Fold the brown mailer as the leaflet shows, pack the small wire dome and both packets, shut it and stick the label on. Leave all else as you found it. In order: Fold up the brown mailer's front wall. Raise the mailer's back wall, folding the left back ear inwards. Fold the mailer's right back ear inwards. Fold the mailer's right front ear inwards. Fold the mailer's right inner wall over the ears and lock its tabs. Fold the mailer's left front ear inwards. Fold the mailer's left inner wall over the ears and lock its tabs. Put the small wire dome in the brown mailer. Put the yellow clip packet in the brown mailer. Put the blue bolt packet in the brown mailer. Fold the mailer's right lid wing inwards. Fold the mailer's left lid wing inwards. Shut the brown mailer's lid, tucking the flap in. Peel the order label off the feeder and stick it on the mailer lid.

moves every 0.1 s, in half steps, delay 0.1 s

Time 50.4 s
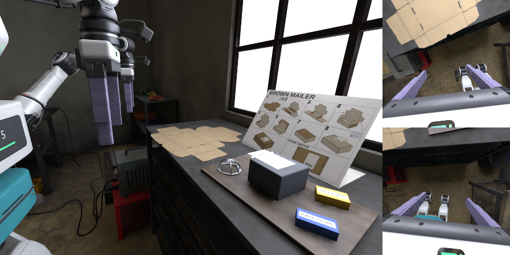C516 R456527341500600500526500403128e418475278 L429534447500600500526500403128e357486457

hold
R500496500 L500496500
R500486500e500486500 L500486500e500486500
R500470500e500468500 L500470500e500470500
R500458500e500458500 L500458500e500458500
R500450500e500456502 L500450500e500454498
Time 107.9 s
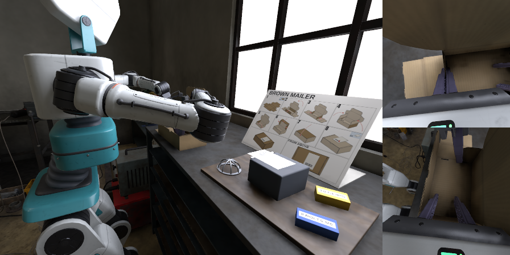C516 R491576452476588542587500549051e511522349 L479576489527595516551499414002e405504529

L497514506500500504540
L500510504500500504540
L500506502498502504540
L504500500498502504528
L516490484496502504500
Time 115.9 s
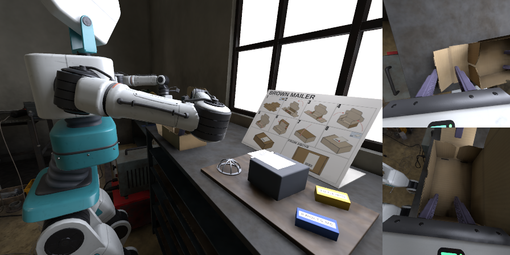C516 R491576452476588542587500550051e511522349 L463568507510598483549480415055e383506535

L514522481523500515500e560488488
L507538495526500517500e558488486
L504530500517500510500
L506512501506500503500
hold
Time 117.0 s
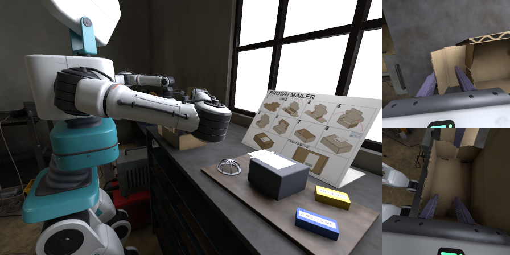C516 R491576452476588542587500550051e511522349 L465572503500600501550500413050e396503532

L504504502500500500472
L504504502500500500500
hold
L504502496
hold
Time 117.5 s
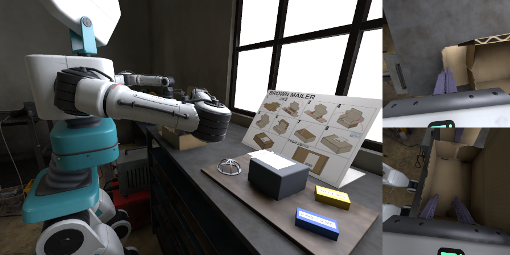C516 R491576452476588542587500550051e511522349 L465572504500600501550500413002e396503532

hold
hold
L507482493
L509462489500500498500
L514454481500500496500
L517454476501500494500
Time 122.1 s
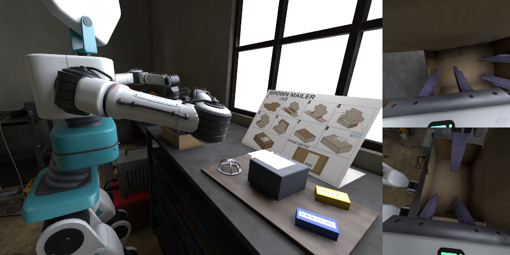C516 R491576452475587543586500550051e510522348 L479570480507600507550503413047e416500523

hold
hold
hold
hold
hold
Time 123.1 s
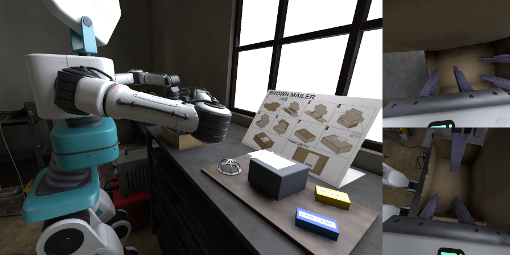C516 R491576452475587543586500550051e510523348 L478570480507600507550503413047e416500523

L492526519496498500500
L494532515490498497500
L494534513492498497500
hold
L494530515498500502500
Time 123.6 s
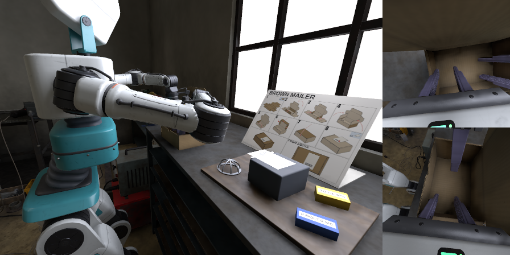C516 R491576452475587543586500551051e510523348 L479571480510599503551497414046e413501525

hold
hold
R505526490492500497540 L502516500500500502500
R500510502492500497540 L510498485502500504500
R495488511494500495540 L514464479496500500500
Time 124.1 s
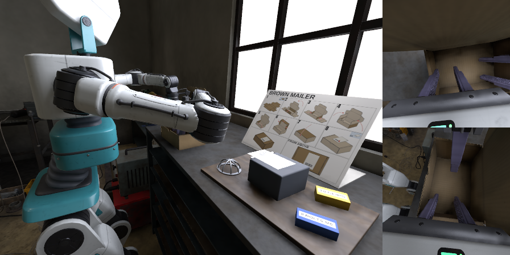C516 R491576452476587542586500551051e510522349 L479571480508600505551500414049e415501524

R494460519499500494540 L512430483490502495500
R498422516499502492529 L491412507491512493500
R504402500497508490500e507440511 L473416527491524491500
R511406469489520491500e507428495 L454432549489536489500
R517420441480534496500 L445446560489546487500e392502544
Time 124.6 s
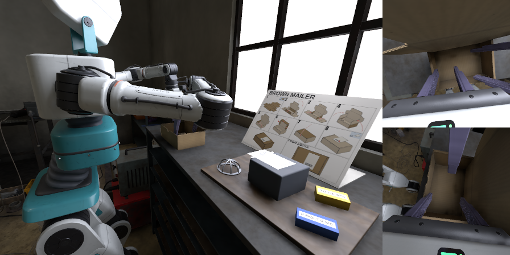C516 R491561455482590540588496548091e512514354 L478554480512599499543494410050e410495526

R520436426476544499500 L441460562493554489500
R522444424478550502500 L447464557495556489500
R530466427481554504500 L455482545499556490500
R537482434485556504500 L464490538501558490500
R539496438491556505500 L468494533503558492500
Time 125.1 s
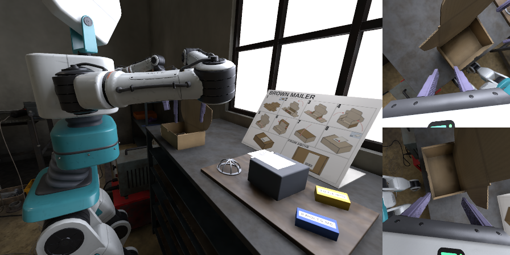C516 R498544435498596526600501504100e511498344 L463542496519597484489486402050e382499535

R541504442494556503500 L470494533503558490500
R542506444494556503500 L470498531503558490500
R542506446496556504500 L468498533503558490500
R542506446496558504500 L468496531503558490500
R542506444496558504500 L471496529503554490500
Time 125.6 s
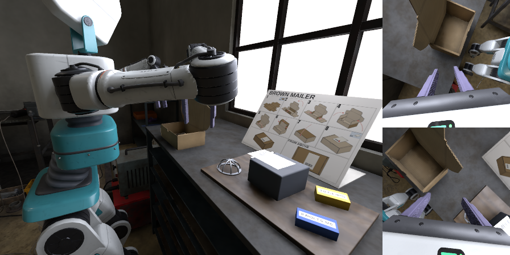C516 R508544421506598521590503457100e510498334 L455541504518596476443490419050e374501535

R542506444496556504500 L484498518501534494500
R541506442496556504500 Le494494499
R541506442496556504500
R540504444496558502500
R540504444494558501500
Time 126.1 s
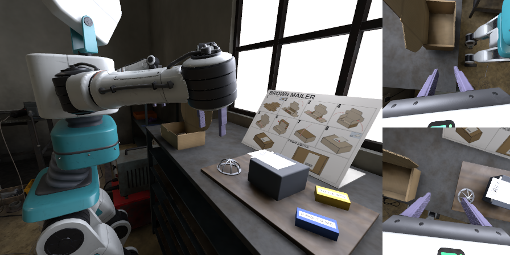C516 R520546405512599512555504416100e507499325 L451540508516595473423494436050e370501535

R540508444494556503500e490496479
R540520444496556504500
R536536450496552502500
R522566466498534502500
R510584485500514500500
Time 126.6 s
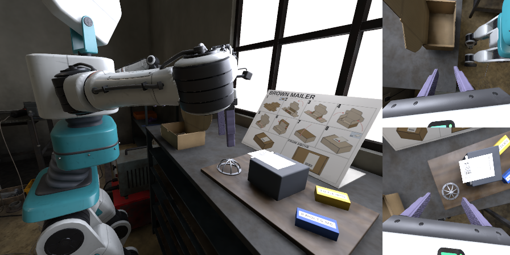C516 R530550391513599501505500400100e504500319 L451540508515595473424494436050e370501535

R502560496500504500500
R500520500 L498500500
hold
R500500500
hold
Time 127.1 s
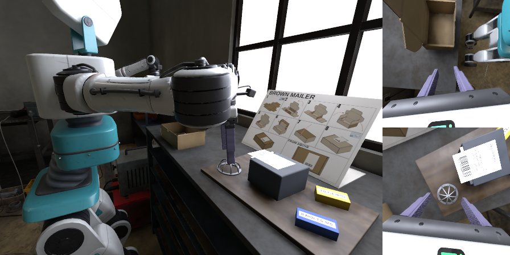C516 R532562389512599500498500400100e503504317 L451540508515595473424494436050e370501535

hold
R498498500
R498498498 L498498500
R500498498
hold
hold
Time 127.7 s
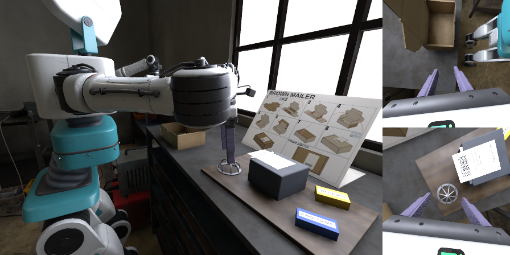C516 R532562388512599500498500400100e503504316 L451540508515595473424494436050e370501535

hold
R506516497498502500500
R511534491498504500500
R507544493500504500500
R502544496
R500538500
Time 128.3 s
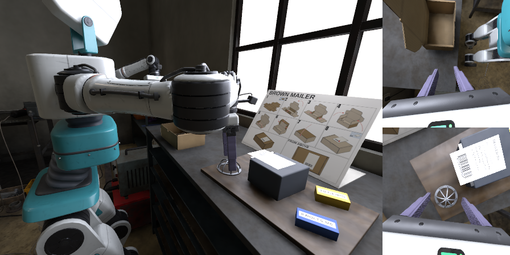C516 R533569387512599499496500400100e503506316 L451540508515595473424494436050e370501535

R500530500
R500518500
hold
hold
R500500500500500500495
hold
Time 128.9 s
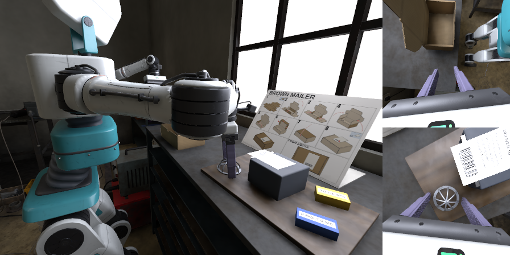C516 R533574387512599499496500400100e503508316 L451540508515595473424494436050e370501535

hold
R500500500500500500495
hold
R500500500500500500495
hold
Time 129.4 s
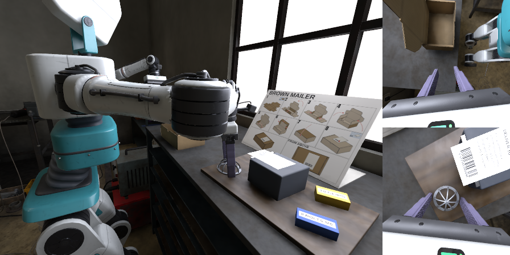C516 R533574387512599499496500400090e503508316 L451540508515595473424494436050e370501535

R500500500500500500495
hold
R500500500500500500495
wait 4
R500454500e502478502 Le498500500
R500408500e502462504
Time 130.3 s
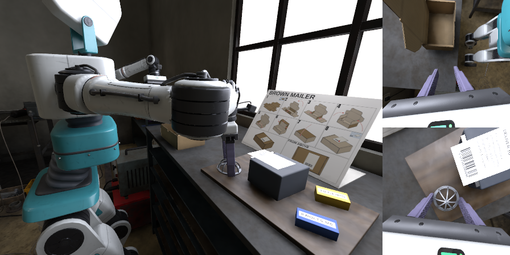C516 R533574387512599499496500400081e503508316 L451540508515595473424494436050e370501535

R500388502
R495394506500498500500
R477412526498488500500
R456436550498476500500
R442468568500466500500
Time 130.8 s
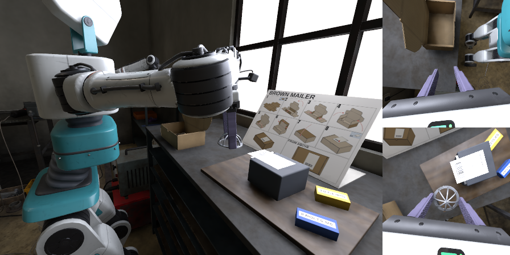C516 R531549389512599500499500400081e504499319 L451540507515595473424494436050e370501535

R433492577500460500500
R429502583500460502500e520488559 L500500498
R430504585500464502500e519486566
R432506585502468500500e516490574
R434508585502472500500e513494580
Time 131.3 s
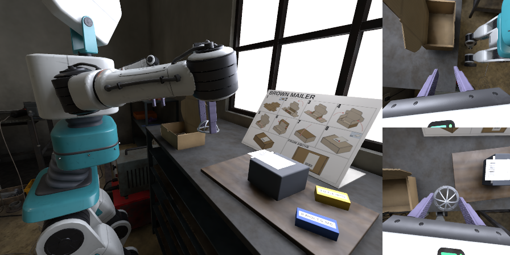C516 R513545410512599503533499406081e509495335 L451540507515595473424494436050e370501535

R438510588502480500500e508492587
R442512590500486502500
R446514593500490500500
R448516593502494500500
R448516593502496500500
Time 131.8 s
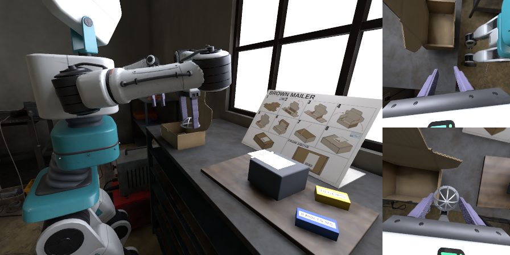C516 R497548434511599505549499413081e511494360 L451540507515595473424494436050e370501535

R449516593
R451518593
R451518593e464500589
R451518593e456500590
R456516588e455504578
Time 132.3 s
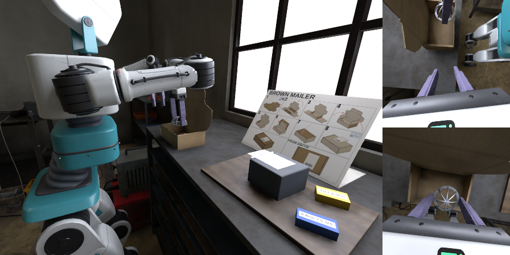C516 R481553462511599505551499414081e501494392 L451540507515595473424494436050e370501535

R472510555
hold
hold
hold
hold
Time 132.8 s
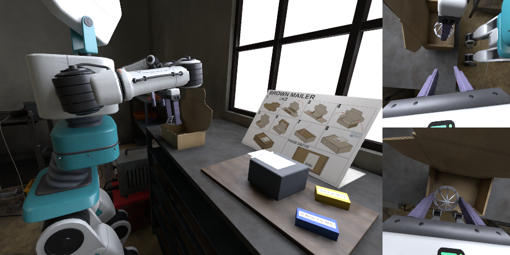C516 R476555471511599506551499414081e497495398 L451540507515595473424494436050e370501535

hold
R499540508500504500500
R500578514500506500500
R499586510
R500570504
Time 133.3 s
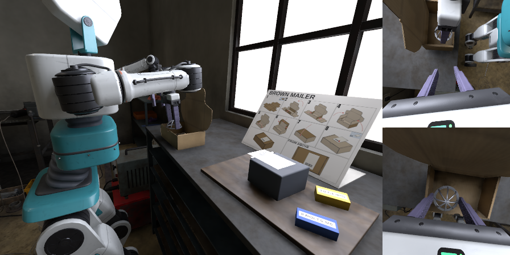C516 R476564473511599505549499413081e496500399 L451540507515595473424494436050e370501535

R500552500
R502540496
R500520502e498502500
hold
hold
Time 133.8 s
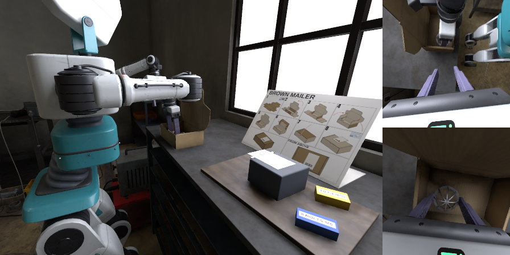C516 R476577473511599506549500413081e497506400 L451540507515595473424494436050e370501535

hold
R500500500500500500510
R500500500500500500509
hold
hold
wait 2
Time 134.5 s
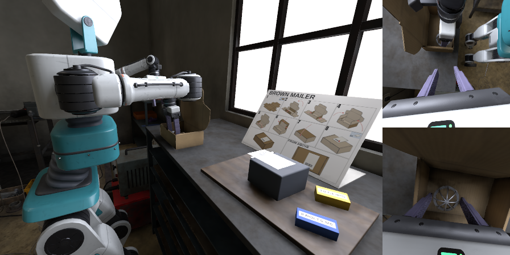C516 R476577473511599506549500413090e497506400 L451540507515595473424494436050e370501535

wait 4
R500492500
R500454500
R500418500
R500438500
R500478500
hold
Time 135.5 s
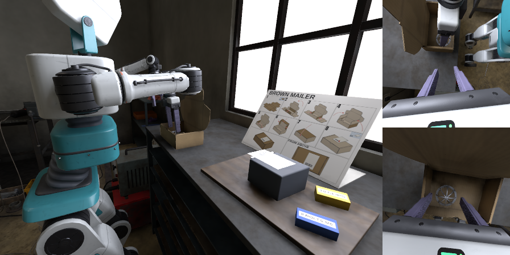C516 R476565473511599506549500413090e497500399 L451540507516595473424494436050e370501535

hold
R499456494500500500472 L500500500
R500416482
R515422453e521456460
R532454425e538472432
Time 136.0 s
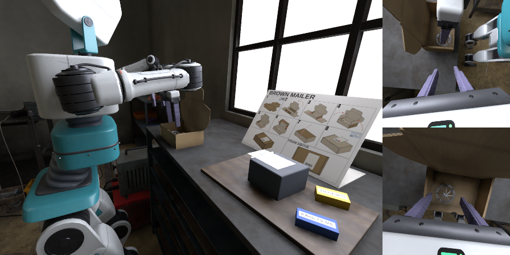C516 R476555472511599506549500413090e497496398 L451540507515595473424494436050e370501535

R544476410e546490413
R547488405e542500408
R549492403e537502401
R549492403
R551492403498502500500
